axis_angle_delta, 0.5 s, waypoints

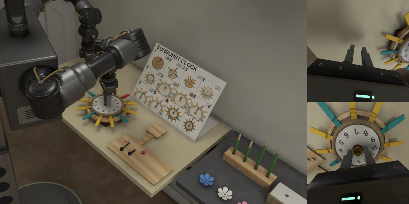R 401 83 72, 0 0 -100, 6 100 0, 34. L 391 321 98, 0 0 -100, -11 -99 0, 22. Base. Camera -76 -1122 1138, 40 66 -63, 89 -44 10

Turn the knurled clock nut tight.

right position: -0.1 0.0 0.0; rotation: -0.01 0.00 -1.00 12.0; gripper: 1.7
left rotation: -0.73 0.63 -0.26 0.1
